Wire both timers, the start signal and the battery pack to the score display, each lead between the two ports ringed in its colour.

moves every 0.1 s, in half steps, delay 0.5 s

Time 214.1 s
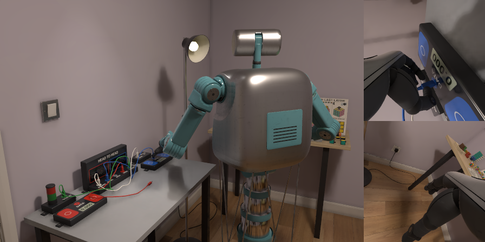C514 R634670685500600500462500592096t515488623i521606624m504606625e684602606 L454656665424564513478494403009t518470607i518435608m506457573e490609565

L526470466515480475500
L523472456515478475500
L516476449514478473500
L511480444514480473500
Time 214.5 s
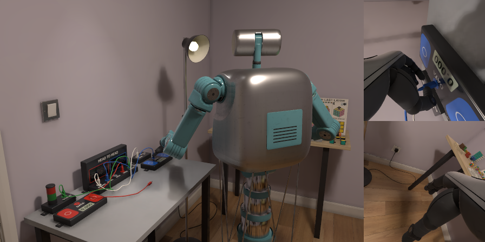C514 R634670685500600500462500592096t515488623i521606624m504606625e684602606 L457654663426566512480497402010t518471607i517435608m506457574e491610563

L507484442515480475500
L504486441515480475500
L503490440514480473500
L501492439514480473500
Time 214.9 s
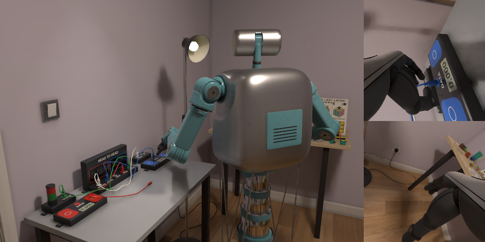C514 R634670685500600500462500592096t515488623i521606624m504606625e684602606 L462648654439579510497510401010t518471607i517435608m506457574e495612554

L499494440515480475500
L498494438515478475500
L496496439514478473500
L495500438514480473500
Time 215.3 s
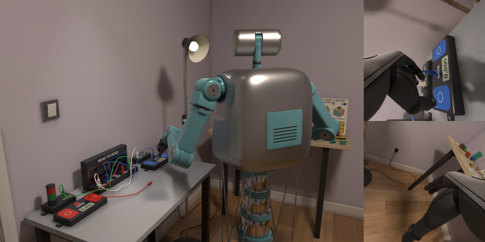C514 R634670685500600500462500592096t515488623i521606624m504606625e684602606 L464645641454588512514520403010t518471607i517435608m506457574e498612541

L493502439515480475500
L493502439515480475500
L493504439514480473500
L492506437514480473500
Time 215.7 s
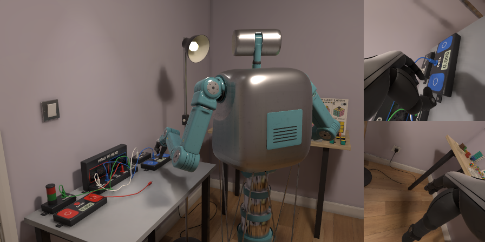C514 R634670685500600500462500592096t515488623i521606624m504606625e684602606 L464644628471594516534526410010t518471607i517435608m506457574e503610528

L491508438514480473500
L491508438515480475500
L491512438515480475500
L491514438514480473500
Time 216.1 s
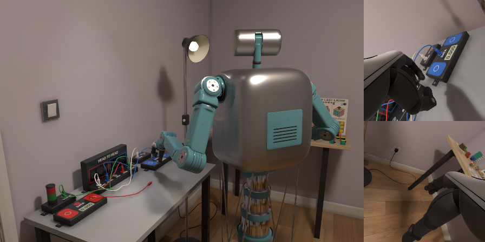C514 R634670685500600500462500592096t515488623i521606624m504606625e684602606 L464644615487596524552527419010t518471607i517435608m506457574e508606516

L492516440514480473500
L490520441514480473500
L491526442514480473500
L491532447515480475500
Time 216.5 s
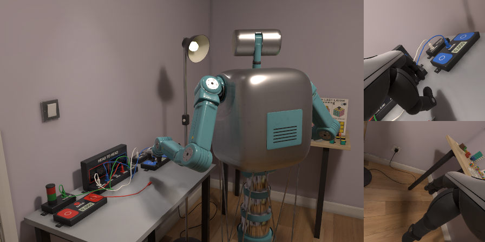C514 R634670685500600500462500592096t515488623i521606624m504606625e684602606 L462646602502594534569523431010t518471607i517435608m506457574e513599505

L491536459515480475500
L494536471512480474500
L497526483510482478500
L498518492509486483500
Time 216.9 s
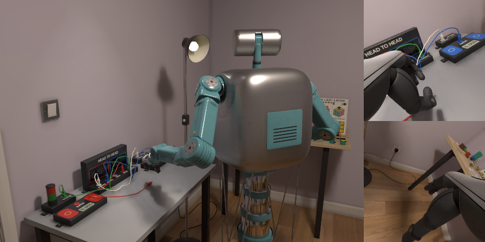C514 R634670685500600500462500592096t515488623i521606624m504606625e684602606 L461650589515588545582514445010t518471607i517435608m506457574e513591497

hold
L500504500502498496500
L500500500502500499500
L500500500
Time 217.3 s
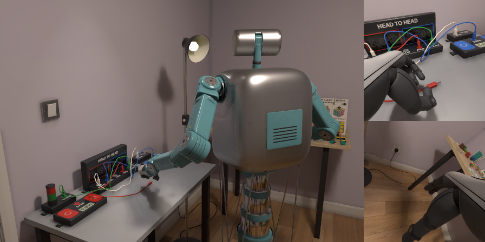C514 R634670685500600500462500592096t515488623i521606624m504606625e684602606 L460657583523579557591503459010t518471607i517435608m506457574e508585494

hold
L500502504
L492512521
L482522536
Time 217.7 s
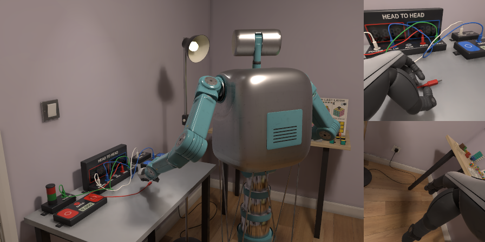C514 R634670685500600500462500592096t515488623i521606624m504606625e684602606 L460658582525576560592500462010t518471607i517435608m506457574e505584494

L481530535
L488532523
L496528512
L498522504
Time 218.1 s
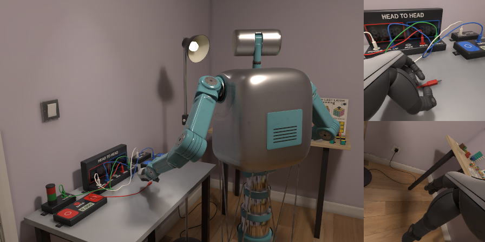C514 R634670685500600500462500592096t515488623i521606624m504606625e684602606 L459659584524576560592500462010t518471607i517435608m506457574e505586496

L500512500
hold
hold
hold
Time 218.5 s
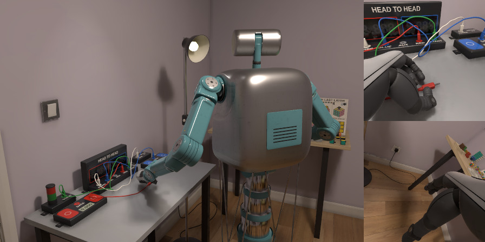C514 R634670685500600500462500592096t515488623i521606624m504606625e684602606 L456665590525576560592500461010t518471607i517435608m506457574e502592502

Lt500495500i501505500
hold
Li501505500
Lt500498500i500505500
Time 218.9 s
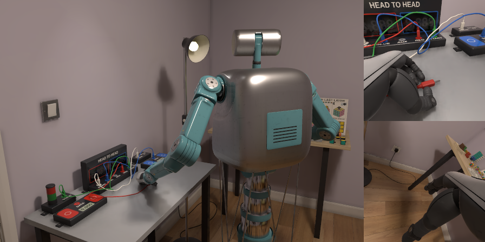C514 R634670685500600500462500592096t515488623i521606624m504606625e684602606 L456667590525576560592500462010t518471607i517435608m506457574e501592502

Li500505500
Li500501500
Lt501493495i502508495m500500498
L500502500t502484489i504516488m500500497
Lt503477484i505522483m500500497
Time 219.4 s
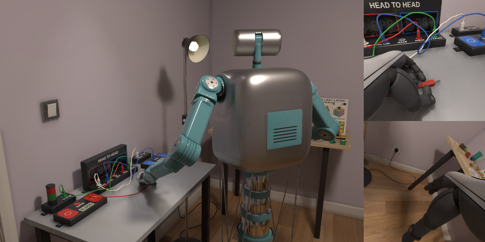C514 R634670685500600500462500592096t515488623i521606624m504606625e684602606 L456667590525576560592500462003t518466607i519440608m506457574e501592502

Lm500500497
Lt503476484i505523483m500500497
Lm500500497
Lt503476483m500500497
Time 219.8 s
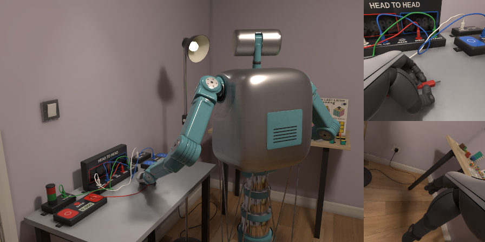C514 R634670685500600500462500592096t515488623i521606624m504606625e684602606 L456667590525576560592500462001t518465606i519442608m506457573e501592502

hold
Li505523482m500500497
hold
Lm500500497
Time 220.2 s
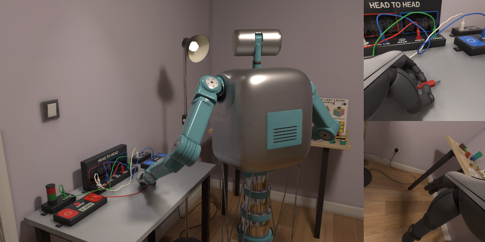C514 R634670685500600500462500592096t515488623i521606624m504606625e684602606 L456667590524576560592500462000t518465606i519443608m506457569e501592502

L501494502498502501500
L500484500496504505500
L491464493490506511500m500499499
L482444483484510519500
L471436471478514525500
L460440461476514526500
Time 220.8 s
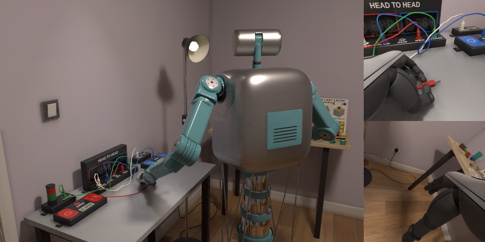C514 R634670685500600500462500592096t515488623i521606624m504606625e684602606 L456667590525577559592500461000t518465607i519443608m506457564e502592502

L453446456478514525500
L451454453478514525500
L450460451478514525500
L447464450478514525500e480458482
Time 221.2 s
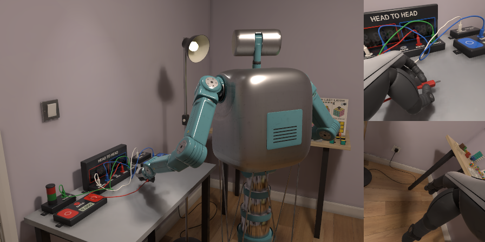C514 R634670685500600500462500592096t515488623i521606624m504606625e684602606 L453658587519584550589506455001t518465607i519443608m506456563e507591499

L444468450478514525500e491474489
L443472448478514525500e500488493
L444476445476514526500e506502499
L442480446477514528500e509514504
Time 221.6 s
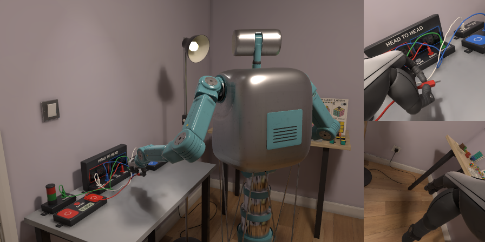C514 R634670685500600500462500592096t515488623i521606624m504606625e684602606 L443647576506594533582514445001t518465607i519443608m506456563e502580493

L440482447479514527500e507518508
L440486447478514525500e504522511
L440490447476514526500e501524513
L439492448476514526500e489508509
